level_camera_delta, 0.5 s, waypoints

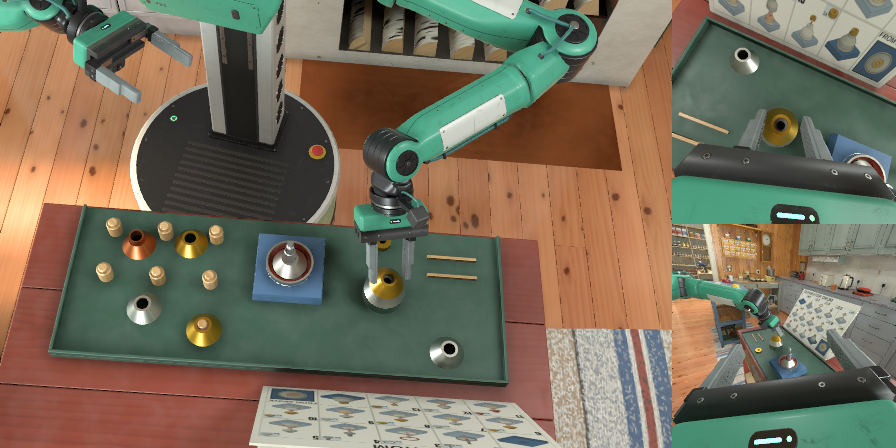R -202 916 749, 83 7 -55, -52 -25 -82, 110. L 170 1129 530, 7 82 -57, -98 -4 -18, 46. Base. Camera 1233, 6 88 48, 100 -7 0

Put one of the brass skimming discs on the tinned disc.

R500500500500500500500 L500500500503500499522 B500500500
